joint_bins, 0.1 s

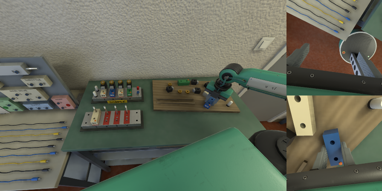R joints 80 99 -94 121 -96 78 -93, 368 -535 42, 0 -1 -100, -91 -42 1, 29. L joints 7 100 16 123 111 -104 36, 382 447 290, 0 0 -100, 0 -100 0, 110. Torso joints 618. Base. Head -20 49. Camera 126 -27 556, 62 -23 -75, -34 -94 0

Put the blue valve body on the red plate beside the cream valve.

129 128 129 129 129 130 129 0 128 128 128 128 128 128 128 255 128 128 128 128 128 128
